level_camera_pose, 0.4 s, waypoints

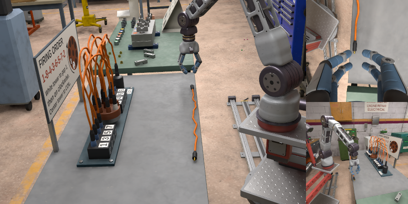R 130 673 1737, -1 100 1, -100 -1 -7, 25, tips 19 -20 147, 18 20 146, -18 20 146, -18 -20 146. Base. Camera 773, -3 43 90, 100 8 0
R532668684499600501400499493025t500500500i500500500m500500500r500500500 B500500500

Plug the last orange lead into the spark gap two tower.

R534670685500600500400500493025t500499500
